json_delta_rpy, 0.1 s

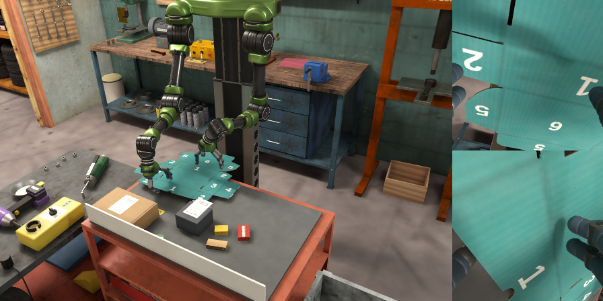R 610 -58 867, -36 26 -90, -91 13 40, 73, tips 0 -46 145, 12 45 147, -12 44 147. L 400 84 896, -10 0 -100, 16 -99 -2, 117, tips 0 68 145, 12 -67 147, -12 -66 146. Base. Camera 1819 942 1968, -76 -40 -52, -45 89 -4

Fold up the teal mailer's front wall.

{"left": {"position": {"x": 20.0, "y": 11.7, "z": 1.2}, "rotation": {"roll": 0.1, "pitch": -1.1, "yaw": 0.1}, "grip": 0.96}}
